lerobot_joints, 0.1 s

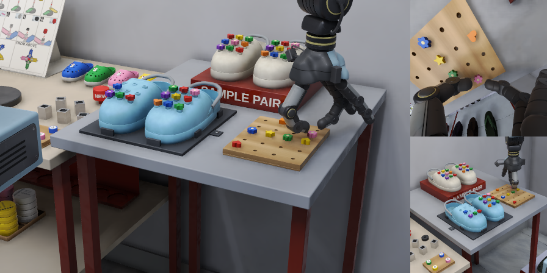R joints 23 52 -13 84 15 45 1, 722 -402 873, 0 0 -100, 74 -67 0, 24, tips 0 -25 158, 30 125 157, 0 22 160, -30 124 157. Torso joints 532. Camera -504 -618 1386, 86 32 -40, 36 -93 1
{"j1.pos": 22.9, "j2.pos": 52.4, "j3.pos": -13.1, "j4.pos": 83.7, "j5.pos": 14.6, "j6.pos": 45.4, "j7.pos": 0.8, "grip.pos": 15, "thumb_x.pos": 0.0, "thumb_y.pos": -24.7, "thumb_z.pos": 158.0, "index_x.pos": 30.3, "index_y.pos": 124.8, "index_z.pos": 157.0, "middle_x.pos": 0.0, "middle_y.pos": 22.1, "middle_z.pos": 159.9, "ring_x.pos": -30.3, "ring_y.pos": 124.0, "ring_z.pos": 157.2, "t1.pos": 531.9}

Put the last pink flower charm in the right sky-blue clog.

{"j1.pos": 23.0, "j2.pos": 52.8, "j3.pos": -13.0, "j4.pos": 83.7, "j5.pos": 14.7, "j6.pos": 44.9, "j7.pos": 0.8, "grip.pos": 15, "thumb_x.pos": 0.0, "thumb_y.pos": -25.4, "thumb_z.pos": 158.6, "index_x.pos": 30.3, "index_y.pos": 123.9, "index_z.pos": 156.8, "middle_x.pos": 0.0, "middle_y.pos": 21.8, "middle_z.pos": 159.8, "ring_x.pos": -30.3, "ring_y.pos": 124.0, "ring_z.pos": 157.2, "t1.pos": 532.0}
